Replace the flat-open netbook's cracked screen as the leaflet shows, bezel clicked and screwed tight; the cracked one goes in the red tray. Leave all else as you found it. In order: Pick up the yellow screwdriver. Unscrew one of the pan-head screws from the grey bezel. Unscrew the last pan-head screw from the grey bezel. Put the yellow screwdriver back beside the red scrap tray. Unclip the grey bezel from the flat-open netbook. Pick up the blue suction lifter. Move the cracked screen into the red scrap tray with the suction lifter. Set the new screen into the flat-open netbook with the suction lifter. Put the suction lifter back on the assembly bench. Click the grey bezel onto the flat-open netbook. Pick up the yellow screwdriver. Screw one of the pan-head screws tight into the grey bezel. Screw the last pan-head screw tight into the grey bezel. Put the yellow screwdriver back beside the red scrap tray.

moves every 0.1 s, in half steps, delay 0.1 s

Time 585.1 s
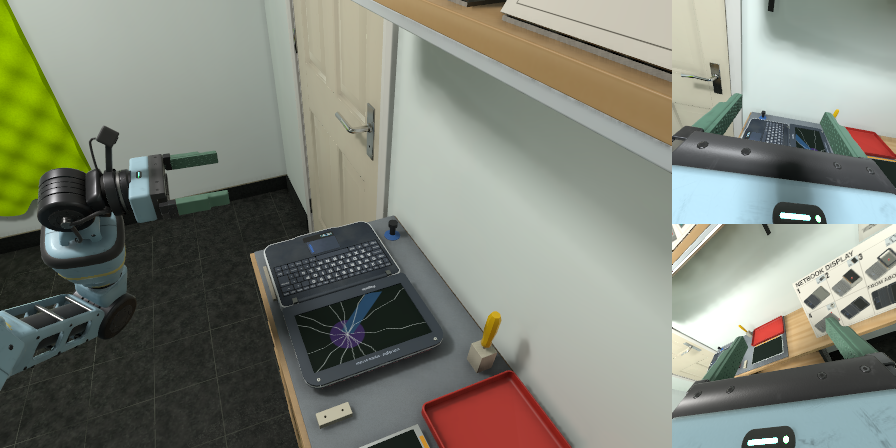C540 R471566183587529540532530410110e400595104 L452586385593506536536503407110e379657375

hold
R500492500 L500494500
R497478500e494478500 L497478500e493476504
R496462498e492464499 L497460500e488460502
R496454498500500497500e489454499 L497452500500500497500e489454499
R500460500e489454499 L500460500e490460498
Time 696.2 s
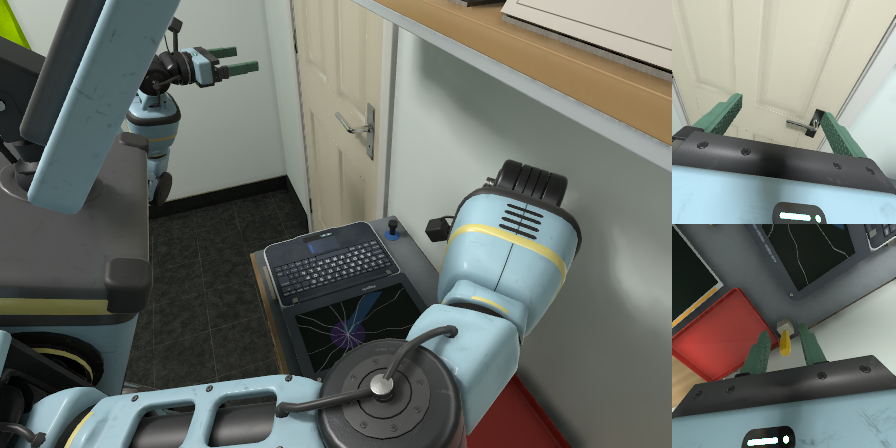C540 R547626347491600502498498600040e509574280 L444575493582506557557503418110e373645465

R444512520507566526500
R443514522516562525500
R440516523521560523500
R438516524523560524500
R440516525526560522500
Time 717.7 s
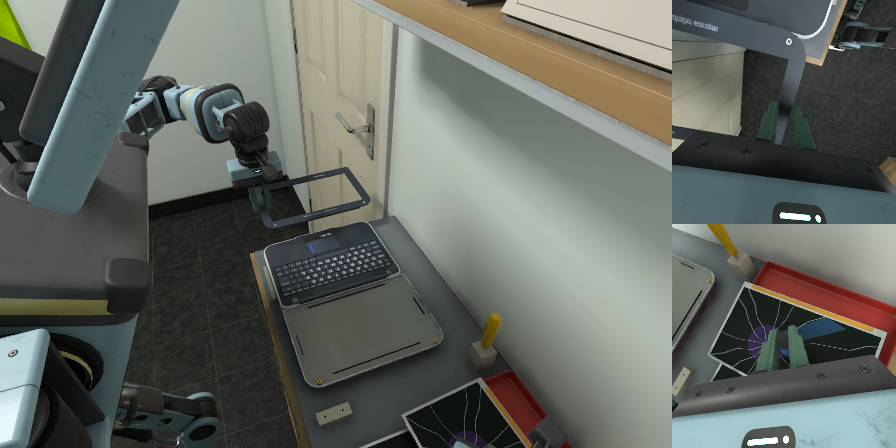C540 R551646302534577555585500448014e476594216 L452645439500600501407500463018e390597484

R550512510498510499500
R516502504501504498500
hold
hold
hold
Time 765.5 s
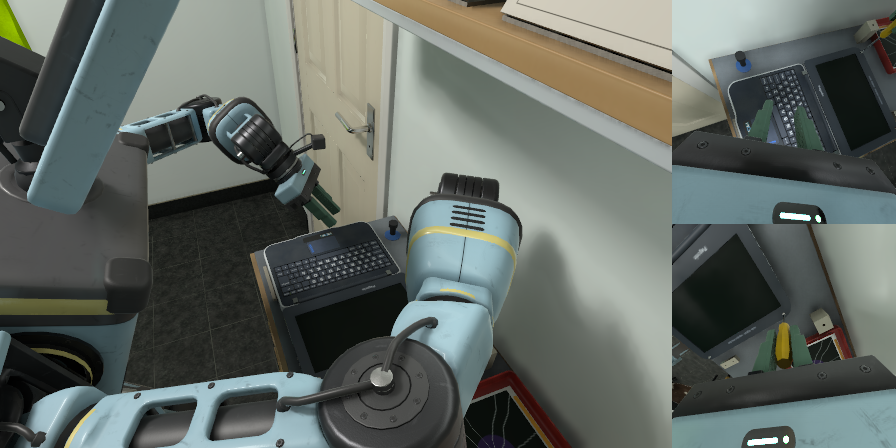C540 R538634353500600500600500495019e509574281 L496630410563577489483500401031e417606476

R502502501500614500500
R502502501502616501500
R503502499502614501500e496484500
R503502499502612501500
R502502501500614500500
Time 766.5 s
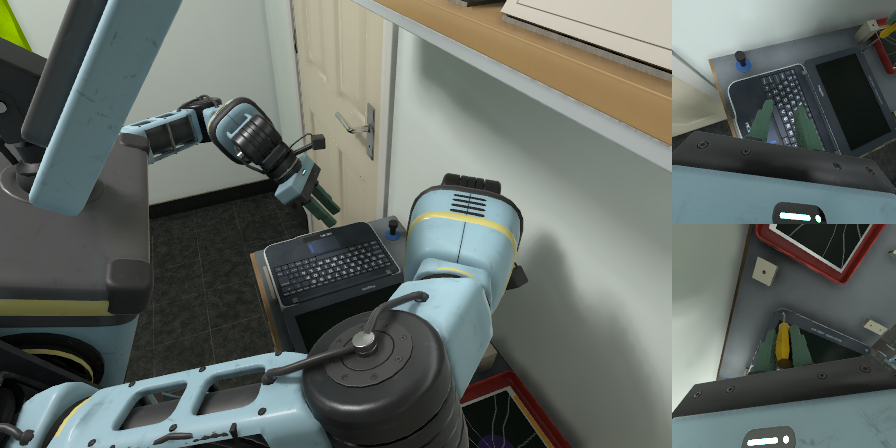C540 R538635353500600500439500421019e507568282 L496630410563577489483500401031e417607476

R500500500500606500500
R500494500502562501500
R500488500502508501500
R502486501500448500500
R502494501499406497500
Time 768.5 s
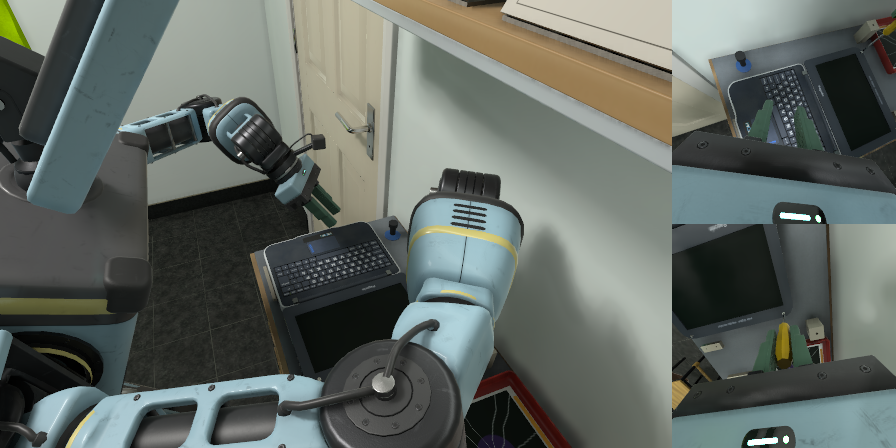C540 R538633353500600500594500535019e509575281 L496630410563577489483500401031e417606476

R498500499501386498500
R498504499498388499500
R501504498499386497500
R501504498501388498500e501508496
R501502498500396500500
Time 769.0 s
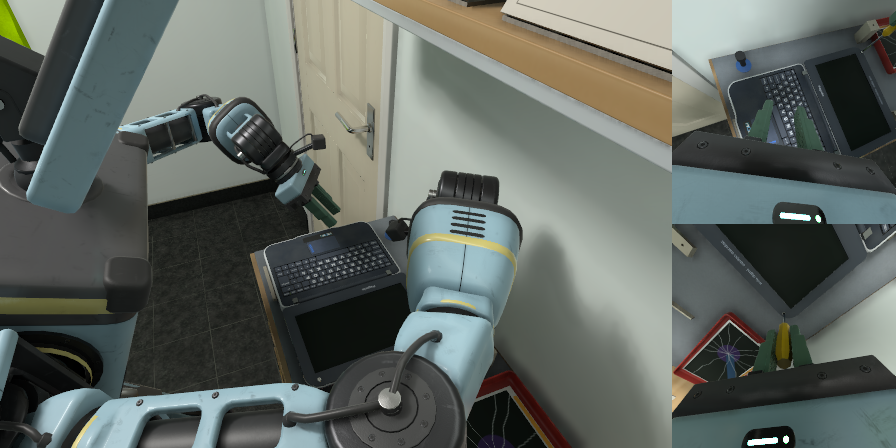C540 R538634353500600500503500600019e509578280 L496630410563577489483500401031e417606476

R500500500500434500500
R500500500500476500500
R500500500
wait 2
R500504500
R500508500
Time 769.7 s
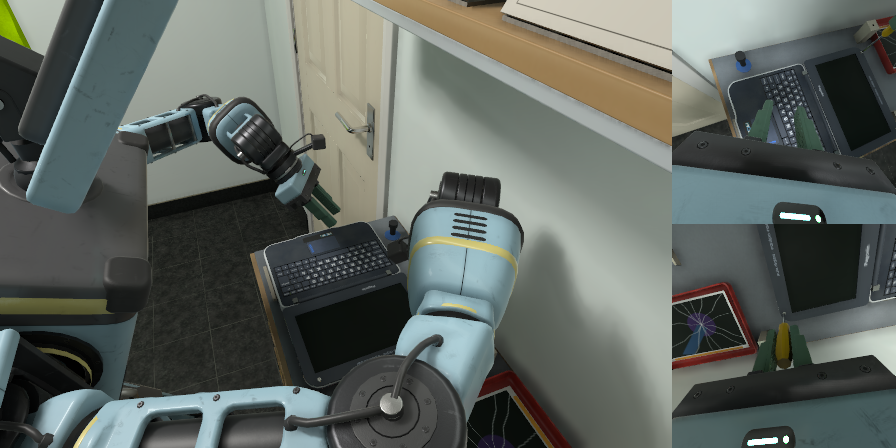C540 R538634353500600500463500593019e510579280 L496630410563577489483500401031e417606476

hold
R500502500
hold
hold
R500502500500548500500
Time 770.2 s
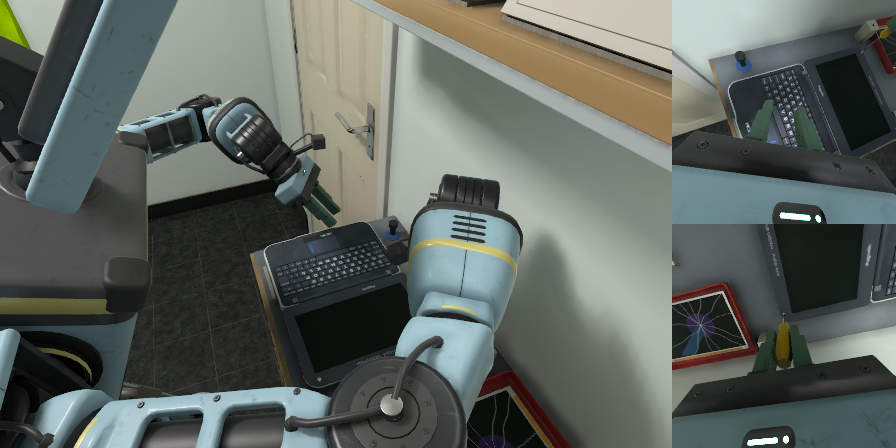C540 R538635353500600500464500593019e510579280 L496630410563577489483500401031e417606476

R499502502500596500500e498490499
R499502502499612502500
R501502503499614502500
R501502503502614501500
R502502501502614501500e498488499
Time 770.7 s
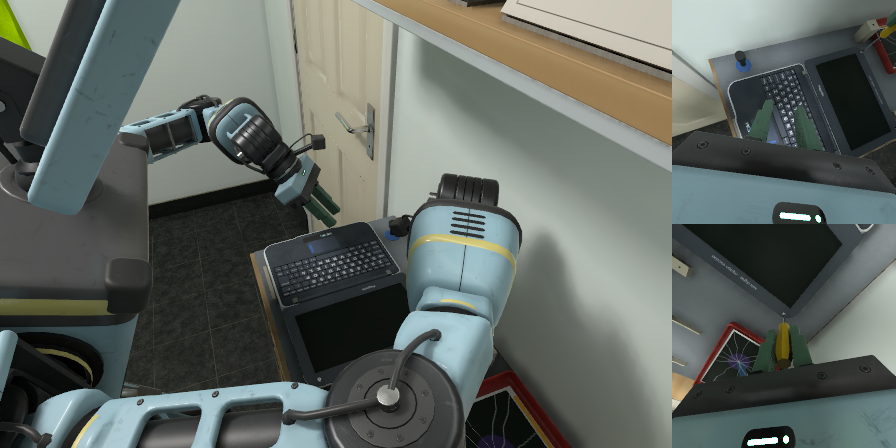C540 R538635353500600499540501591019e509578280 L496630410563577489483500401031e417606476

R502502501502614501500
R501502503499614502500
R501502503499614502500
R502502501500616500500e499488502
R502502501502616501500
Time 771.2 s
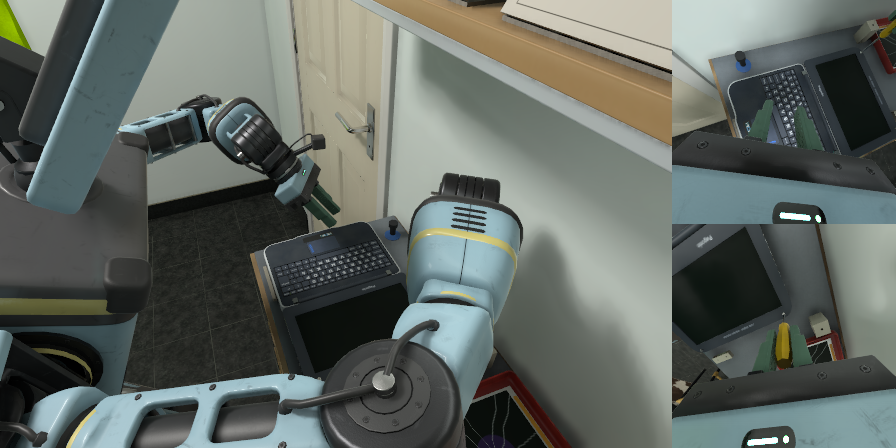C540 R538635353499600499600501507019e509575281 L496630410563577489483500401031e417606476

R502502501502614501500
R502502501500612500500e497486503
R502502501500614500500
R503502499500614500500
R503502499502614501500
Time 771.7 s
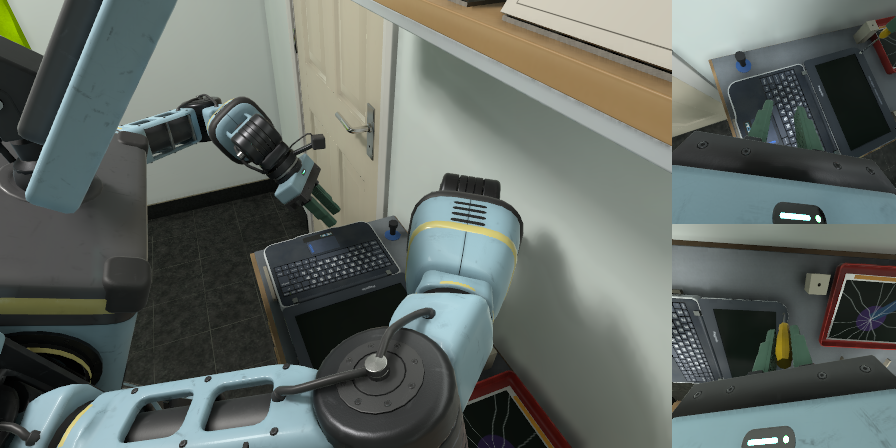C540 R538635353500600499552500414019e508572281 L496630410563577489483500401031e417606476

R503502499500614500500e495482502
R500502500500616500500
R500502500500614500500
R500502500499614502500
R500502500499614502500
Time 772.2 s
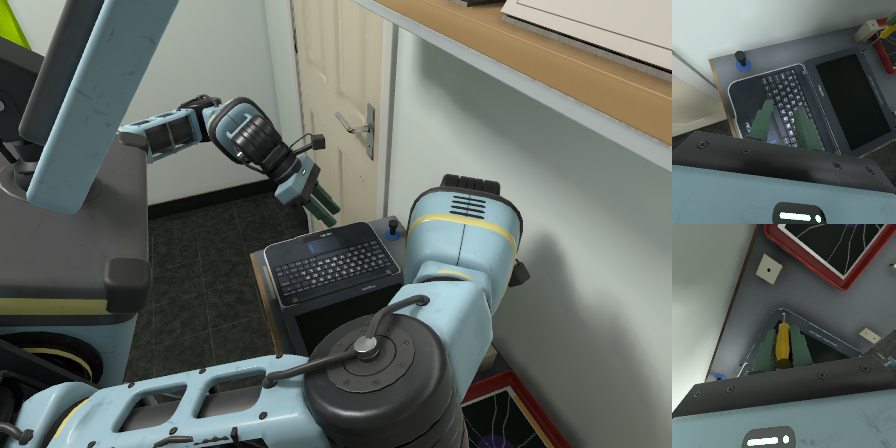C540 R538635353500600500457500410019e507568282 L496630410563577489483500401031e417606476

R500500500500606500500
R500494500500560500500e494482504
R500486500500506500500
R500488500500450500500
R503496499501408498500
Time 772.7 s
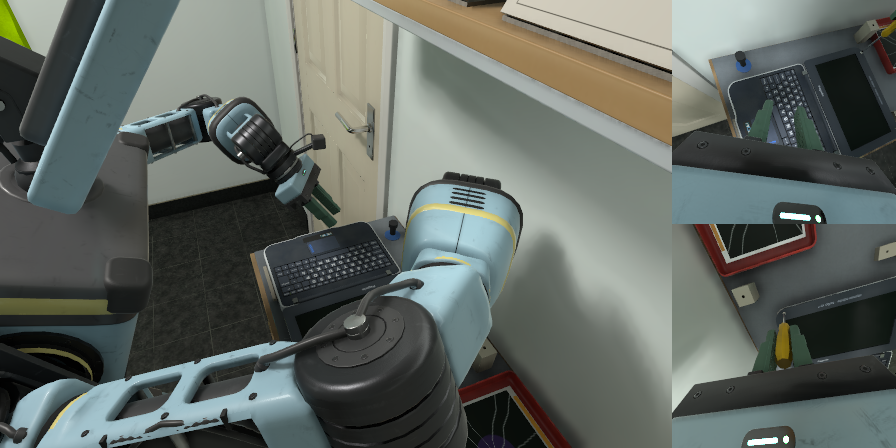C540 R538634353500600500405500468019e506564283 L496630410563577489483500401031e417606476

R502500501501390498500
R502500501501388498500
R501500503499386497500
R502500501499386497500e501510496
R500500500501388498500
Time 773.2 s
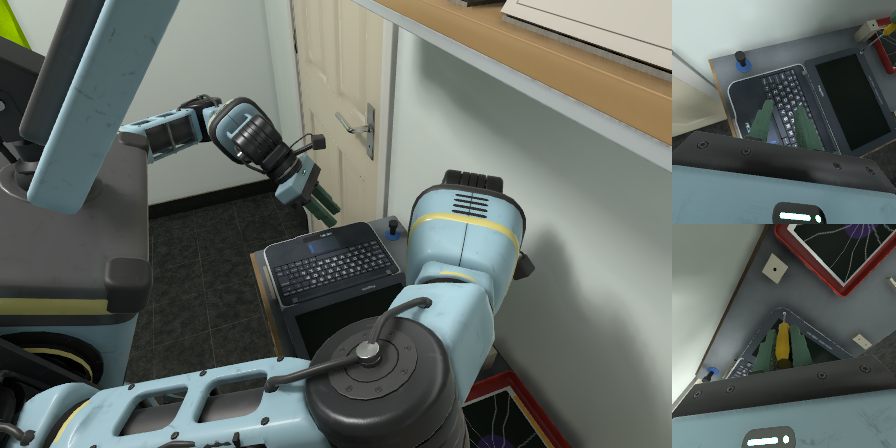C540 R539633353500600500477500403019e508569281 L496630410563577489483500401031e417606476

R499500502501388498500
R499500502501388498500
R500500500499388497500e503510499
R500500500498388499500
R499498502500386500500
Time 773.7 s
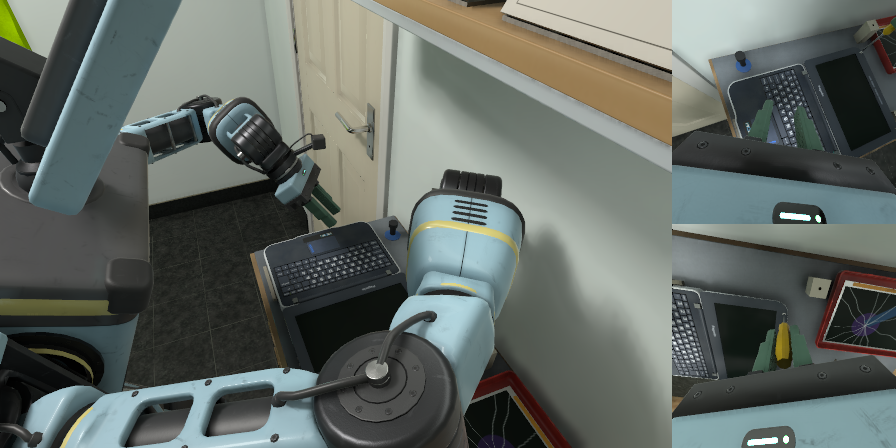C540 R539633353500600500575500433019e508572281 L496630410563577489483500401031e417606476

R497500501501388498500e501506496
R498502499501386498500
R498500499501386498500
R500502500498388499500
R498500499499386497500
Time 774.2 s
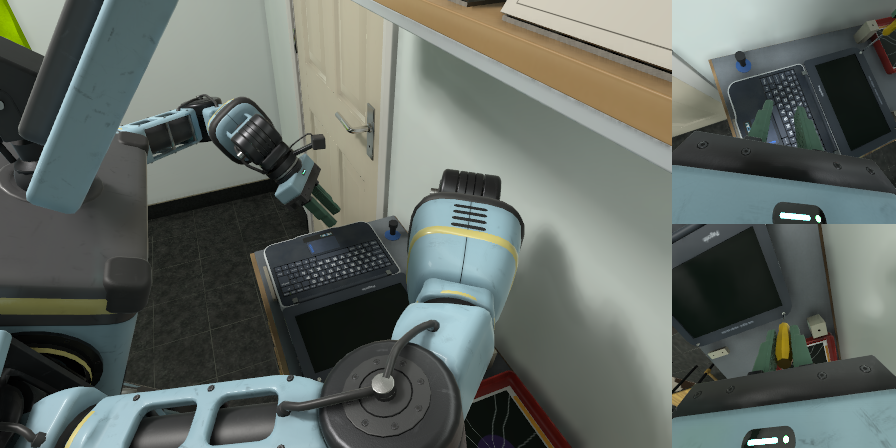C540 R538633353500600500594500535019e509575280 L496630410563577489483500401031e417606476

R498502499501384498500e501506496
R499502497500386500500
R498502499498388499500
R500502500499388497500
R500504500501394498500e501504498
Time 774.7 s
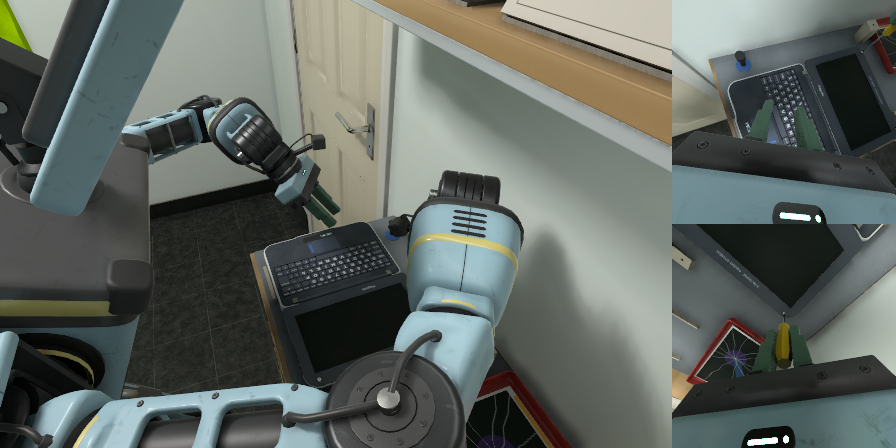C540 R538633353500600500513500599019e510578280 L496630410563577489483500401031e417607476

R501502498500434500500
R501500498500478500500
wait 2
R500498500500500500500
R499500502
R499504502
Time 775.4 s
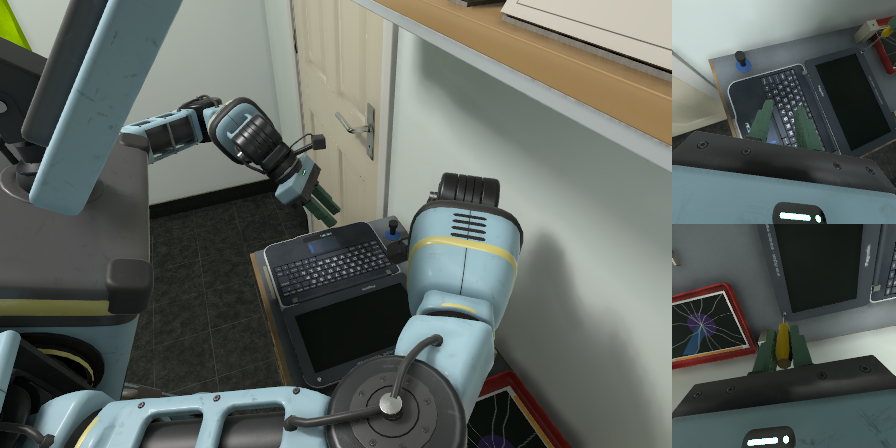C540 R538634353500600500463500593019e510579280 L496630410563577489483500401031e417607476

R500508500
hold
R500504500
hold
hold
R500502500500548500500
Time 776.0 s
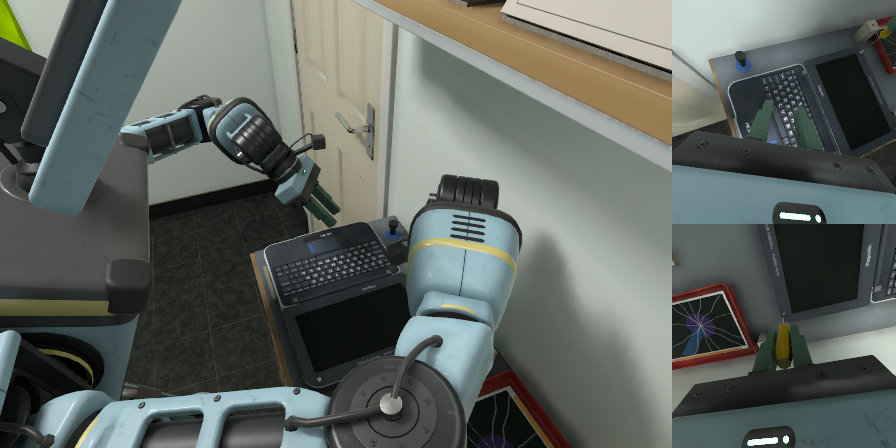C540 R538635353500600500463500593019e510579280 L496630410563577489483500401031e417607476

R499502502500596500500
R501502503499614502500
R501502503501612503500e499490504
R502502501502614501500
R501502503502614501500
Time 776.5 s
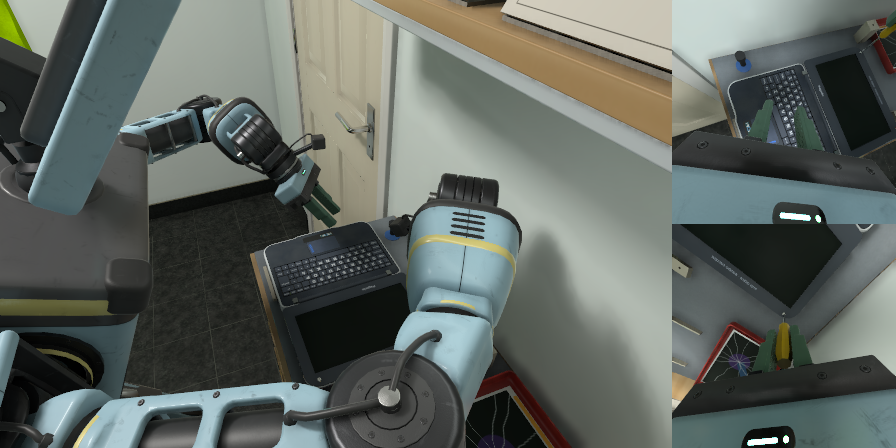C540 R538635353500600499531501595019e509578280 L496630410563577489483500401031e417606476

R501502503502616501500
R501502503500616500500
R502502501500614500500e497486501
R502502501502614501500
R502502501502614501500
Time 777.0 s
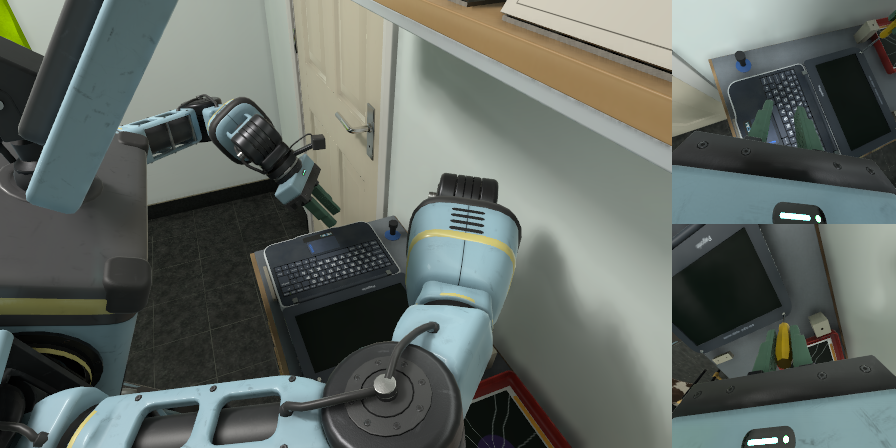C540 R538635353500600499599500517019e509575281 L496630410563577489483500401031e417606476

R504502501502614501500
R504502501501614503500e499488504
R502502501500614500500
R502502501500614500500
R503502499500614500500
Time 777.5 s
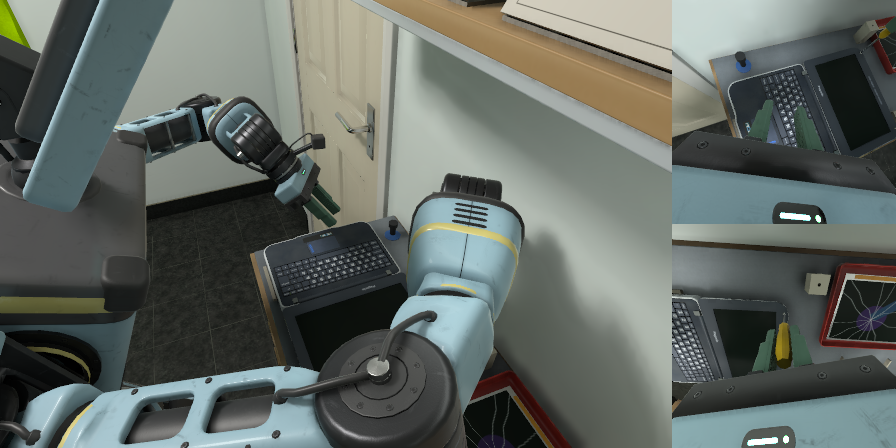C540 R538635353499600499552500414019e508572281 L496630410563577489483500401031e417606476

R503502499502616501500e497484503
R500502500500616500500
R500502500500614500500
R500502500500614500500
R500502500499614502500
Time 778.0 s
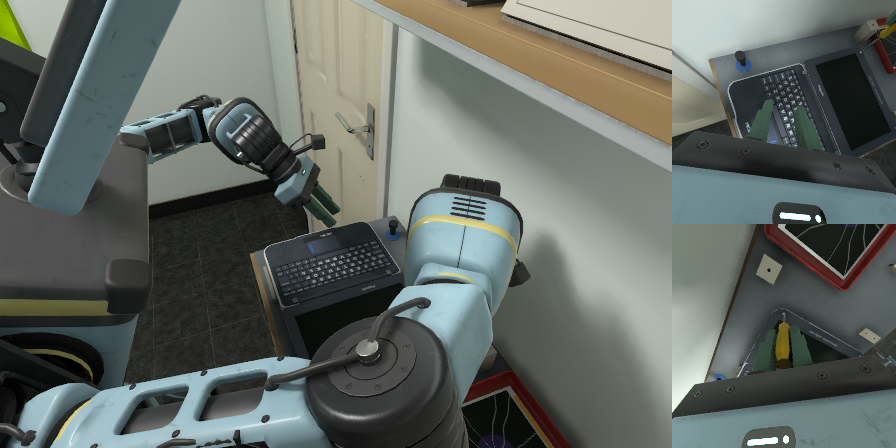C540 R538635353500600500448500415019e507569282 L496630410563577489483500401031e417606476

R500500500499606502500
R500494500500560500500
R500488500501506498500
R500486500501450498500e499496497
R500494500500408500500e501506496
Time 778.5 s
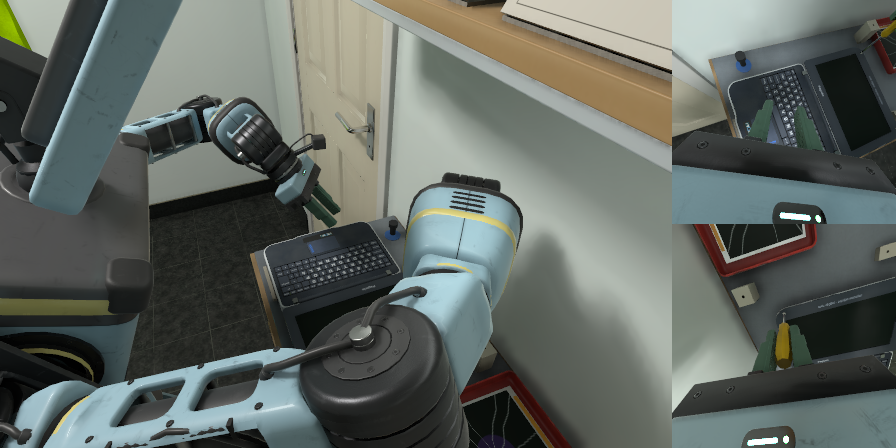C540 R538634353500600500406500466019e507566282 L496630410563577489483500401031e417606476

R502500501500390500500
R504502501501386498500
R502500501501386498500
R500498500499386497500e503510499
R499500502499388497500
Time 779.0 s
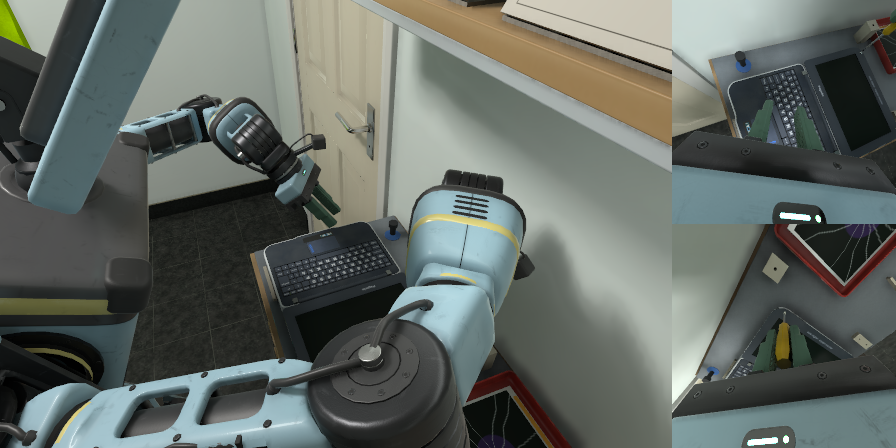C540 R539633353500600500477500403019e508570281 L496630410563577489483500401031e417606476

R499500502501388498500
R500500500501388498500
R500502500501386498500e501508496
R499500502501386498500
R499500502499386497500
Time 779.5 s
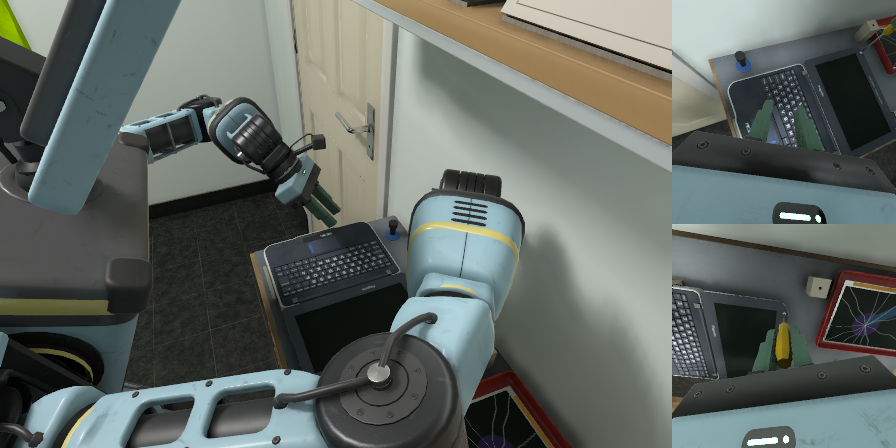C540 R539633353500600500575500433019e508573281 L496630410563577489483500401031e417606476

R500500500498388499500
R498500499500388500500
R498500499501388498500e501506496
R498500499501386498500
R497500501499386497500
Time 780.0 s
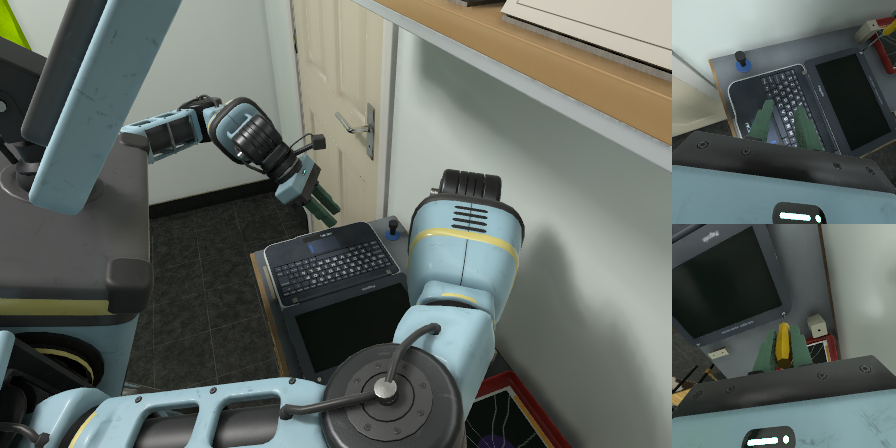C540 R538633353500600500594500535019e509576280 L496630410563577489483500401031e417606476

R498502499498386499500
R501502498498386499500e500504500
R500502500500388500500
R500504500501388498500
R499506497501394498500
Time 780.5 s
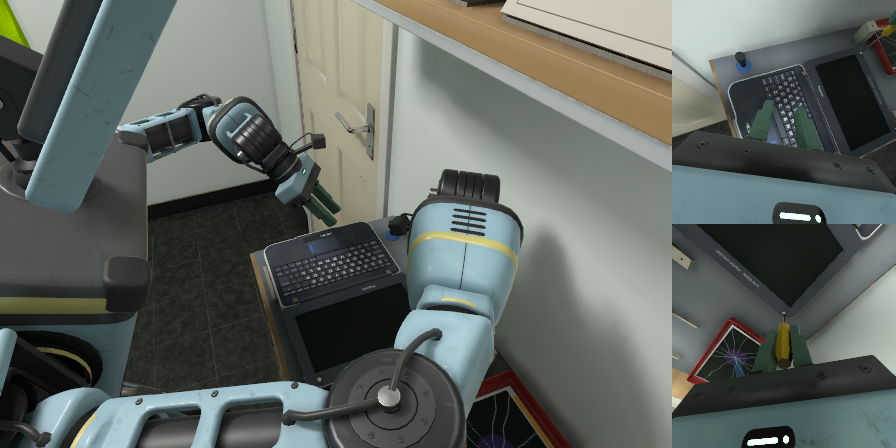C540 R538633353500600500514500599019e509578280 L496630410563577489483500401031e417606476

R501500498500434500500
hold
R500500500500496500500
hold
R500500500
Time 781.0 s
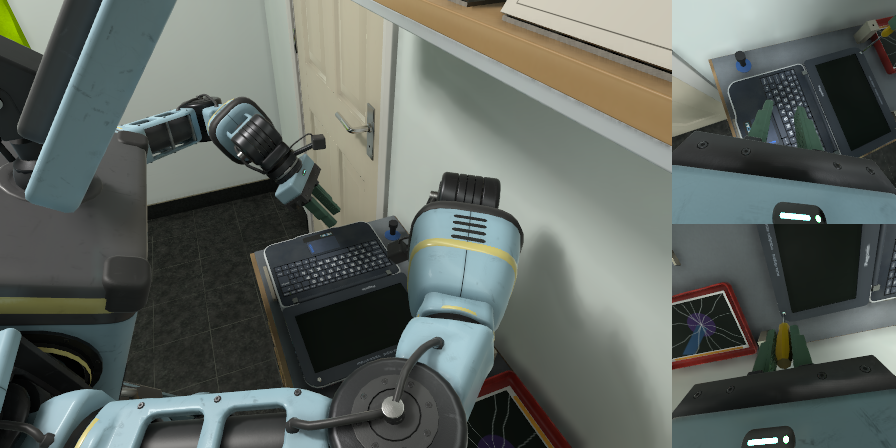C540 R538634353500600500463500593019e510580280 L496630410563577489483500401031e417606476

hold
R500504500
R500508500
hold
R500502500
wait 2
R500502500500548500500
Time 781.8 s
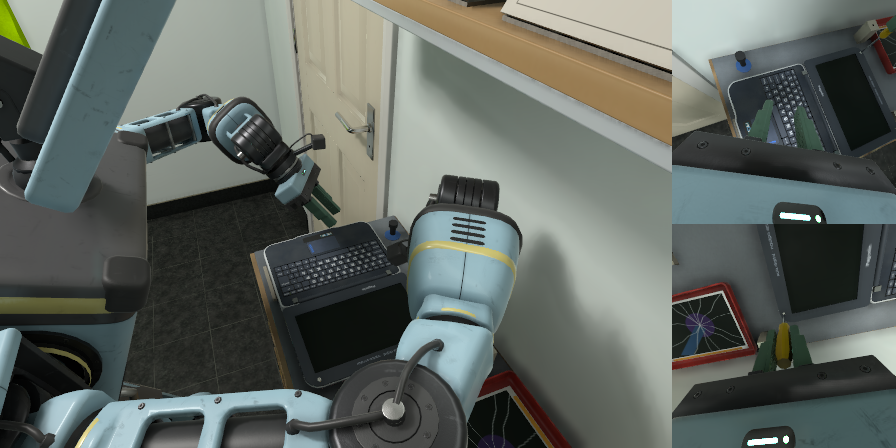C540 R538635353500600500463500593019e510580280 L496630410563577489483500401031e417606476

R499502502500596500500e499490502
R501502503499614502500
R501502503499614502500
R501502503502614501500
R501502503502614501500e498490499
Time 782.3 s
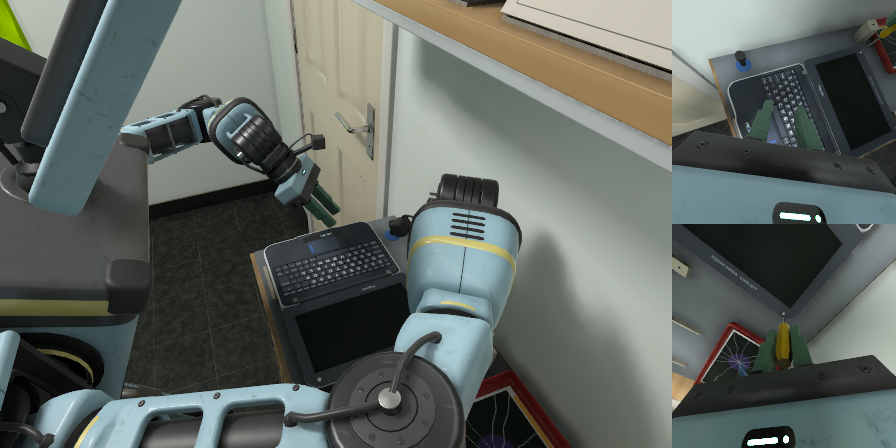C540 R538635353500600499530501595019e510579281 L496630410563577489483500401031e417607476

R501502503502614501500
R501502503500616500500
R502502501502614501500
R504502501502614501500e498490499
R504502501502616501500
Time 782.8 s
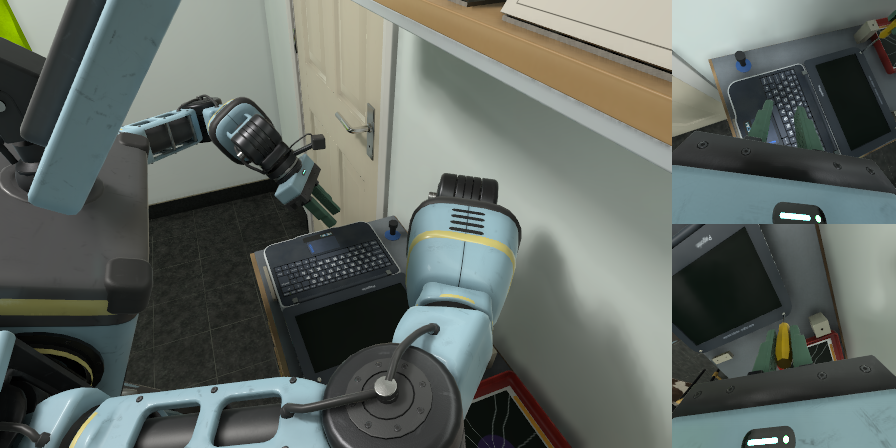C540 R538635353500600499599500517019e509577281 L496630410563577489483500401031e417606476

R502502501500614500500
R502502501500614500500e499488502
R502502501502614501500
R502502501502616501500
R502502501500614500500e496486500
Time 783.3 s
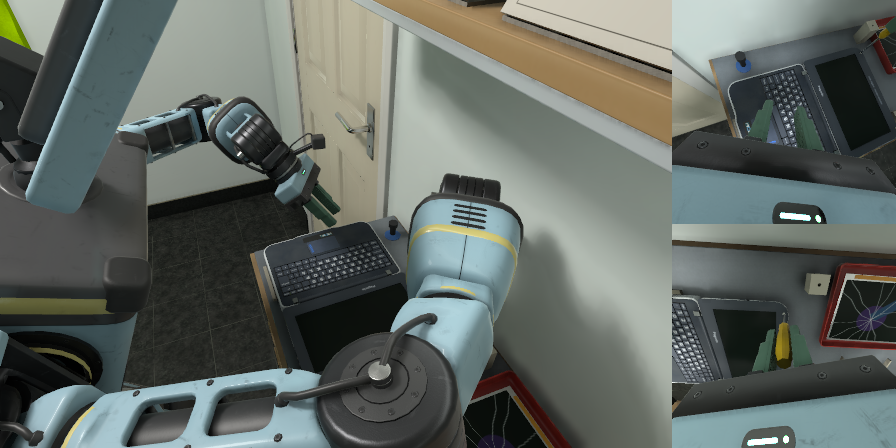C540 R538635353500600500551500414019e509573281 L496630410563577489483500401031e417606476

R502502501500614500500
R500502500500614500500
R501502498502614501500
R500502500502614501500e495480502
R500502500499616502500
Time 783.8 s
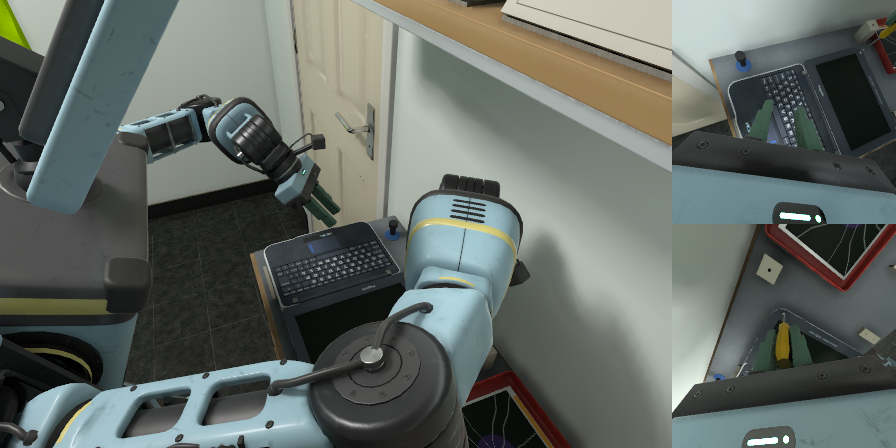C540 R538635353500600500448500414019e508570281 L496630410563577489483500401031e417606476

R500500500499606502500
R500494500500560500500
R500488500500506500500
R502488501501450498500
R502494501501408498500
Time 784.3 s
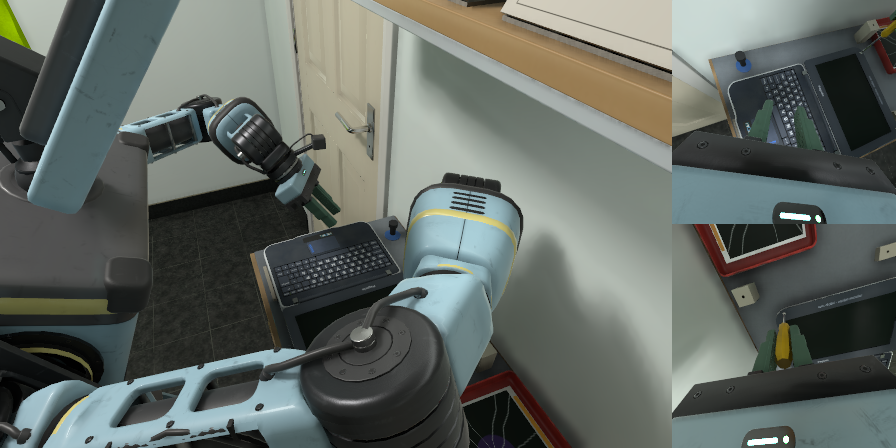C540 R538634353500600500406500466019e507566282 L496630410563577489483500401031e417606476

R500500500500390500500
R502500501501386498500
R502500501499388497500e501506498
R500500500499388497500
R499500502501386498500
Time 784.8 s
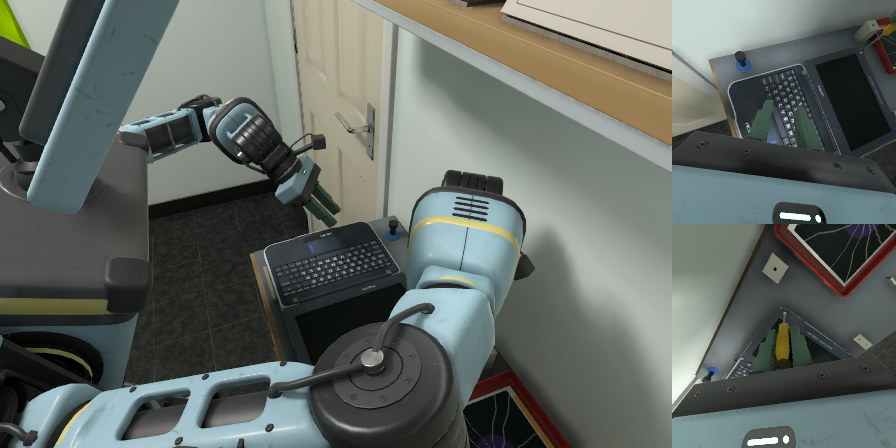C540 R539633353500600500467500406019e508570281 L496630410563577489483500401031e417606476

R499500502501386498500
R500500500501388498500
R500500500501388498500
R499500502499388497500e503508503
R499500502499388497500
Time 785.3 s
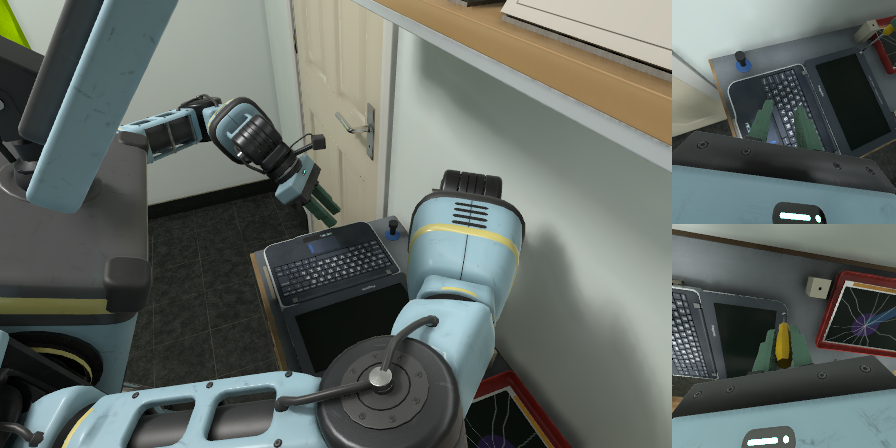C540 R539633353500600500575500434019e509574280 L496630410563577489483500401031e417606476

R499500502498386499500
R498500499500386500500
R498500499500386500500e501504498
R498500499501388498500
R498500499501386498500
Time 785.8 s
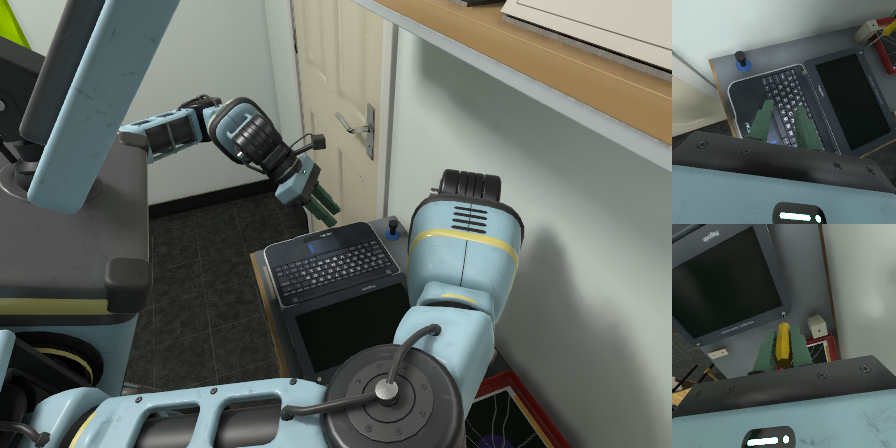C540 R538633353500600500597500525019e509576281 L496630410563577489483500401031e417606476

R500502500501386498500
R500504500498388499500
R499504497498388499500e500502500
R499502497501388498500
R501502498501394498500
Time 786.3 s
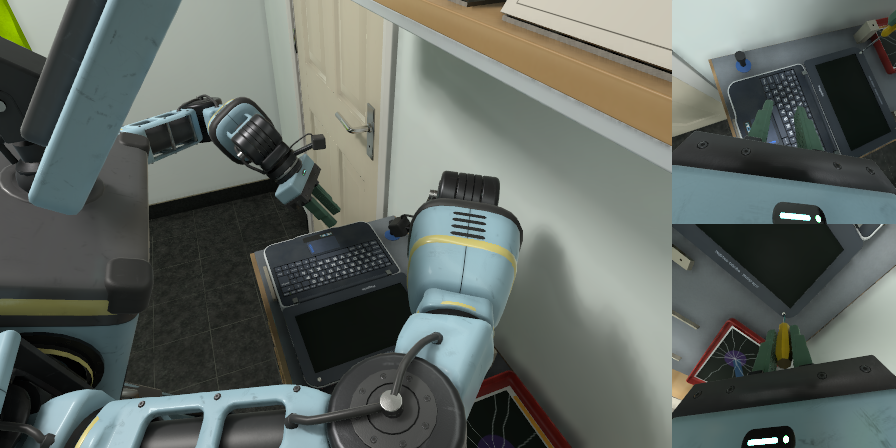C540 R538634353500600500514501599019e510579280 L496630410563577489483500401031e417606476

R500502500500434500500
R500500500500478500500
hold
hold
R500504500500500500500
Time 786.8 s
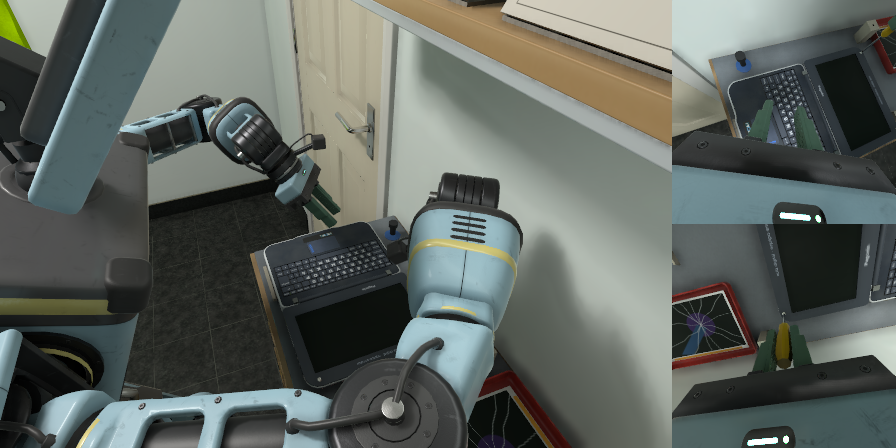C540 R538634353500600500463500593019e510580280 L496630410563577489483500401031e417606476

R500508500
R500508500
R500502500
hold
hold
R500502500500548500500
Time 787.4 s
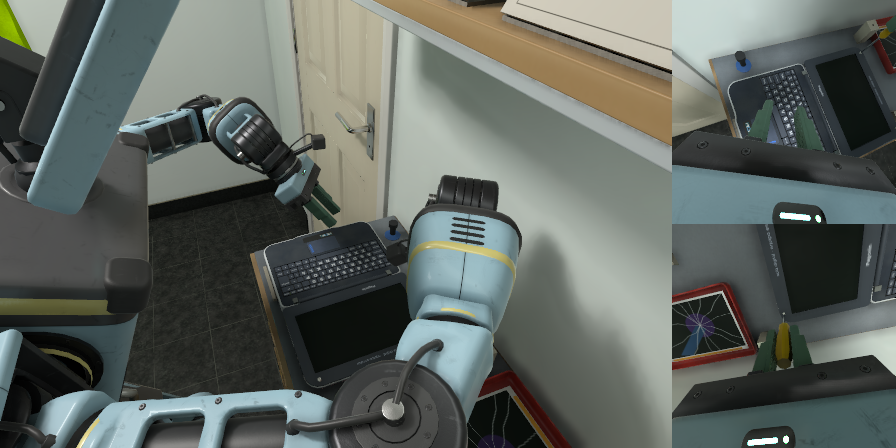C540 R538635353500600500463500593019e510580280 L496630410563577489483500401031e417606476

R499502502499598502500
R501502503499614502500e499492504
R501502503501616503500
R501502503502616501500
R501502503500614500500e497488501
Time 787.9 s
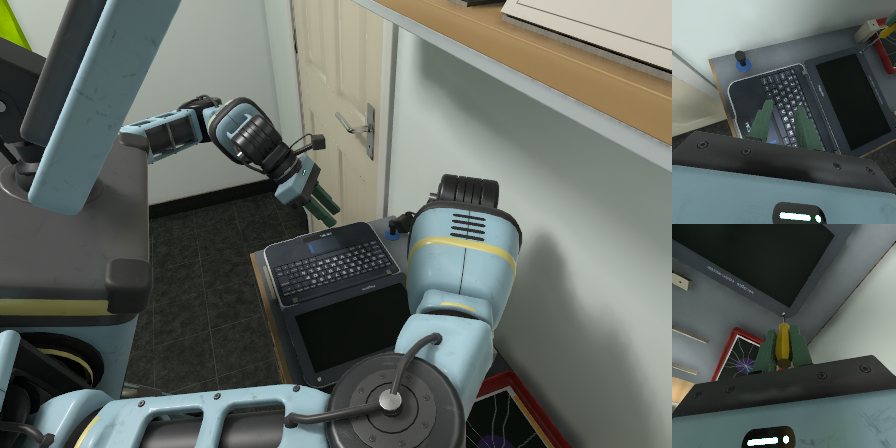C540 R538635353500600500552500586019e510579280 L496630410563577489483500401031e417606476

R501502503500614500500
R502502501502616501500
R502502501502614501500
R504502501502614501500
R504502501502616501500e499484504
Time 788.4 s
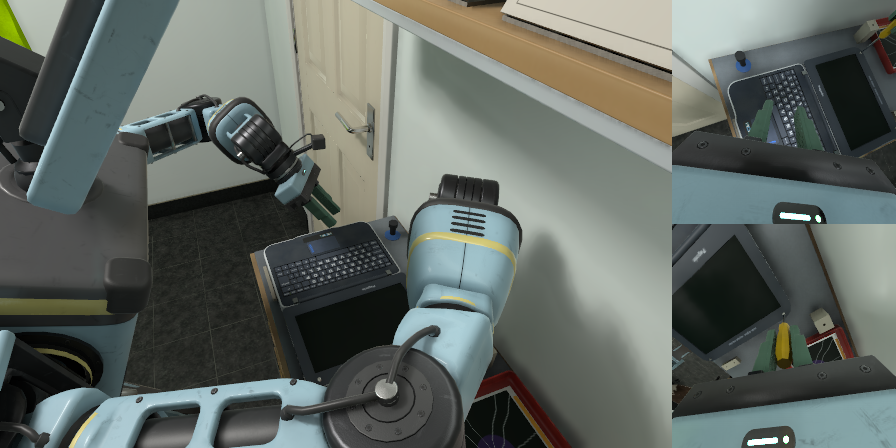C540 R538635353500600500600500493019e509577281 L496630410563577489483500401031e417606476

R502502501500616500500
R502502501500618500500
R502502501500616500500
R503502499502614501500
R503502499502614501500
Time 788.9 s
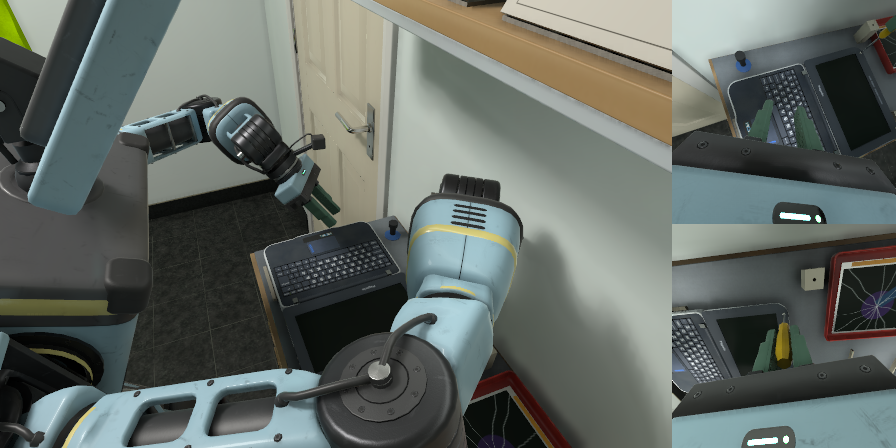C540 R539635353500600499539499408019e509574281 L496630410563577489483500401031e417606476

R503502499500616500500e496484500
R500502500500616500500
R500502500500616500500
R500502500499610502500
R500502500501570503500
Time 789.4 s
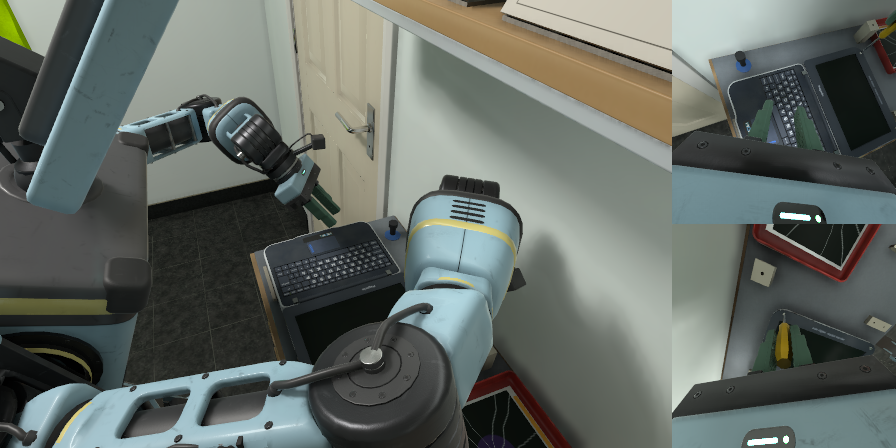C540 R538635353500600500437500423020e508570281 L496630410563577489483500401031e417606476

R503502499500526500500
hold
hold
R500502500500496500500
R500500500500492500500
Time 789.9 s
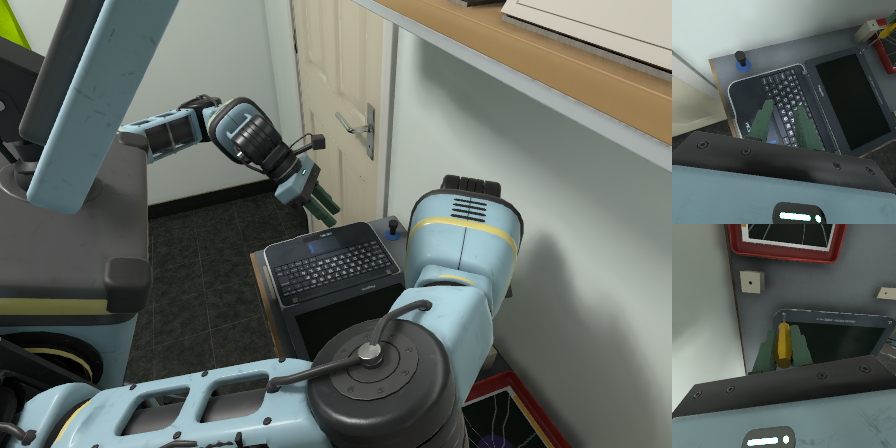C540 R538635353500600500422500437019e508570282 L496630410563577489483500401031e417606476

R500492500
R498482499501490498500
R489476496501452498500
R477482492500408500500e497494484
R468486488500390500500
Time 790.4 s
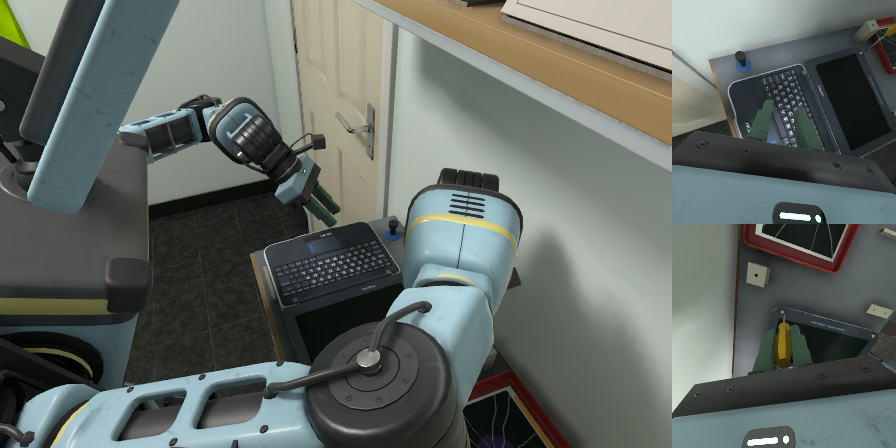C540 R537632352500600500443500418019e507569280 L496630410563577489483500401031e417606476

R462488488501390498500
R456490486501388498500
R452492485499386497500
R449496481498388499500e496500471
R446498480500390500500e496502471
